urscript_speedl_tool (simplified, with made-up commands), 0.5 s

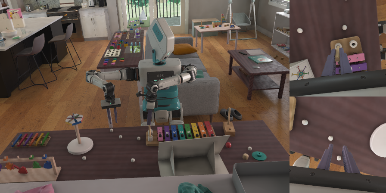R -284 941 1524, 0 100 0, -98 0 -18, 29. L -35 921 1452, -14 99 0, 6 0 100, 11. Base. Camera 1830, -3 45 89, 100 7 0

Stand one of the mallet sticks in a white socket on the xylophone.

right: speedl(in_tool([0.000, 0.000, 0.000, 0.00, 0.00, 0.00]), a=5)
right: rq_move(197)
left: speedl(in_tool([-0.006, 0.001, 0.050, 0.00, 0.00, 0.00]), a=5)
left: rq_move(190)
set_base([0.000, 0.000, 0.000])
